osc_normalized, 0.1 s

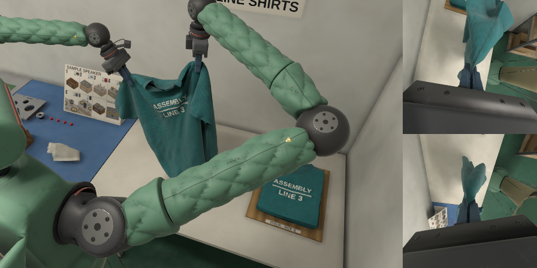R 661 -256 1484, -3 7 -100, -93 -37 0, 3. L 665 30 1355, 0 -50 -87, -100 1 0, 3. Base. Camera -169 -562 2059, 66 23 -72, 33 -94 0

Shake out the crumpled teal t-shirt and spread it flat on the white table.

[0.017, -0.026, -0.024, 0.010, -0.003, -0.083, 1.00, 0.011, 0.013, 0.087, 0.073, 0.004, -0.001, 1.00, 0.000, 0.000, 0.000]
